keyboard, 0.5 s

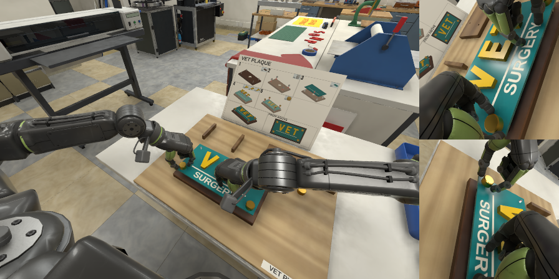R 49 458 258, 0 100 1, -61 -1 79, 20, tips 15 23 124, 15 71 125, 6 44 74, -10 40 66, -21 39 60. L -88 455 347, 0 100 0, -96 0 -29, 15, tips 17 -25 124, 16 -66 125, 7 -44 70, -10 -42 63, -22 -41 56. Base. Camera 529, 0 70 72, 100 0 0

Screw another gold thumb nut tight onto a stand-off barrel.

R> x1 L> x15 thumb -3 -12 -2 index 3 12 -2
